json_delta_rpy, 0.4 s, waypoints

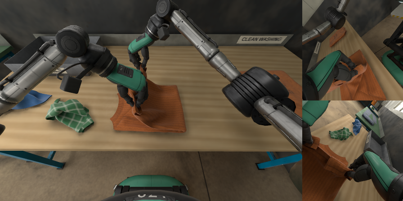R 559 50 174, -1 -2 -100, 0 100 -2, 3, tips 16 33 125, 22 51 126, 1 51 126, -12 47 122, -28 49 109. L 365 50 177, 0 -1 -100, -1 100 -1, 1, tips 17 -36 125, 21 -53 126, 9 -52 126, -12 -48 122, -27 -49 109. Base. Head 0 45. Camera 136 1 485, 61 0 -79, 0 -100 0

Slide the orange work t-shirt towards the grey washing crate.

{"right": {"position": {"x": -1.5, "y": 46.2, "z": -71.1}, "rotation": {"roll": 0.0, "pitch": -0.5, "yaw": 0.0}, "grip": 0.00, "thumb": {"thumb_x": 4.9, "thumb_y": 42.4, "thumb_z": -21.4}, "index": {"index_x": -3.5, "index_y": -24.3, "index_z": -11.8}, "middle": {"middle_x": 3.7, "middle_y": -11.7, "middle_z": -6.7}, "little": {"little_x": 0.1, "little_y": 0.0, "little_z": 0.0}}, "left": {"position": {"x": 1.2, "y": 46.4, "z": -71.1}, "rotation": {"roll": 0.2, "pitch": 0.1, "yaw": 0.0}, "grip": 0.00, "thumb": {"thumb_x": 2.3, "thumb_y": -38.3, "thumb_z": -20.4}, "index": {"index_x": -2.6, "index_y": 23.0, "index_z": -11.6}, "middle": {"middle_x": -3.4, "middle_y": 12.7, "middle_z": -6.8}, "ring": {"ring_x": -0.5, "ring_y": 1.0, "ring_z": 0.2}, "little": {"little_x": 0.2, "little_y": -0.6, "little_z": 0.0}}, "base": {"forward": 0.0, "left": 0.1, "turn_left": 0.0}}
